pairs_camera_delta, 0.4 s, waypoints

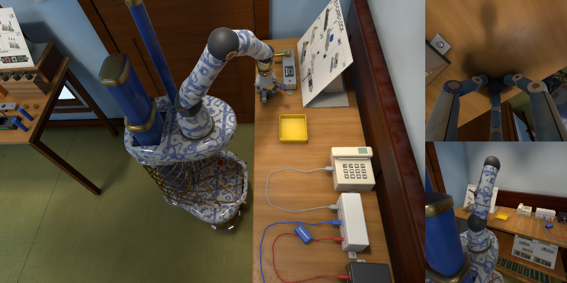R 249 -217 1383, 17 52 84, -95 32 -1, 34, tips 0 -26 147, 21 12 147, -21 12 147. Base. Camera 1097, -16 -52 -84

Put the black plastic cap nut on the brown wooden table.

position x=-6 y=-19 z=-30 grip=+5 thumb thumb_x=+0 thumb_y=-1 thumb_z=+0 index index_x=+3 index_y=+1 index_z=+0 middle middle_x=-2 middle_y=+2 middle_z=+0 | base forward=+0 left=+0 turn_left=+0.0
